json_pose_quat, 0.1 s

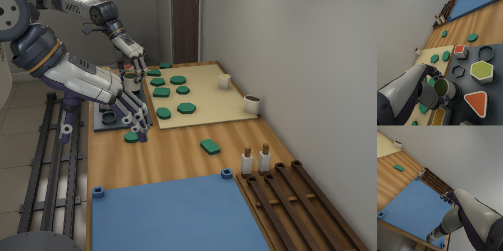R 371 -414 274, 0 0 -100, 100 0 0, 96, tips 15 -12 123, 21 106 124, 4 106 125, -13 107 122, -28 104 102. L 456 247 82, 0 0 -100, -71 70 0, 45, tips 16 -17 125, 25 -77 125, 7 -77 125, -10 -42 56, -22 -42 51. Base. Camera 397 -931 582, 18 84 -51, 98 -21 -1
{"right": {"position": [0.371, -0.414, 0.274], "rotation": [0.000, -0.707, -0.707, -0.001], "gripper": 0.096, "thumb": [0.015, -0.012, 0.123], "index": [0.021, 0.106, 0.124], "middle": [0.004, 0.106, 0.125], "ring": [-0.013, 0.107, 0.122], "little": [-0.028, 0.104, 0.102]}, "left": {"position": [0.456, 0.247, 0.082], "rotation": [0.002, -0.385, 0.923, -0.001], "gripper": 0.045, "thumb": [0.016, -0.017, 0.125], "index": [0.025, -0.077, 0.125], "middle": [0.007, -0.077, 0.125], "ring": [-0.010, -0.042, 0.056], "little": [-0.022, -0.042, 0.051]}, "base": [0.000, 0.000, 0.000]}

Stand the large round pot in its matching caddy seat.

{"right": {"position": [0.371, -0.414, 0.273], "rotation": [0.000, -0.707, -0.707, 0.000]}, "left": {"position": [0.450, 0.247, 0.076], "rotation": [-0.001, -0.385, 0.923, 0.000], "gripper": 0.031, "thumb": [0.021, -0.060, 0.109], "index": [0.022, -0.054, 0.120], "middle": [0.006, -0.056, 0.118], "ring": [-0.010, -0.041, 0.057], "little": [-0.021, -0.041, 0.052]}}
